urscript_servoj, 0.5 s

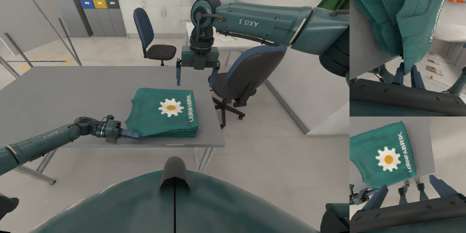R joints 103 20 -96 77 -79 89 59, 527 -75 1079, 2 2 -100, -5 -100 -2, 110. L joints 39 54 -67 81 -37 59 -16, 431 174 861, 0 -93 -37, -1 -37 93, 17. Torso joints 439. Base. Head 0 49. Camera 108 0 1364, 66 0 -75, 0 -100 0
servoj([1.7912, 0.3540, -1.6757, 1.3499, -1.3733, 1.5619, 1.0370]) # right
rq_move(0) # right
servoj([0.6768, 0.9454, -1.1626, 1.4092, -0.6544, 1.0269, -0.2716]) # left
rq_move(214) # left
set_torso([0.439])
set_base([0.000, 0.000, 0.0000])
set_head([0.0006, 0.8494])

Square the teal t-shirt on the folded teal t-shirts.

rq_move(255) # left
